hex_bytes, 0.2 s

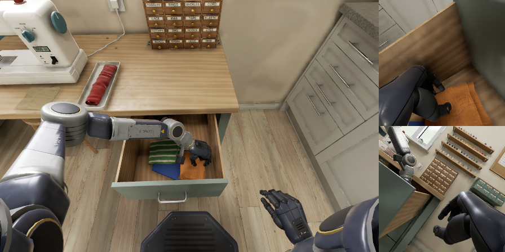R 241 576 120, -25 67 70, -22 -75 63, 6, tips 16 32 124, 16 61 125, 6 43 75, -10 40 66, -21 39 59. L 47 692 280, -4 99 -16, -100 -4 -3, 16, tips 15 -25 124, 15 -68 126, 7 -44 74, -10 -40 66, -21 -39 60. Base. Head 0 55. Camera 745, 0 82 57, 100 0 0

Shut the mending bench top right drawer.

800800800800800800F0480080080080080080080080080080080080080080080082881D7217E480D7FDD5C800800800800800800800800800800800800800800800800800800800800
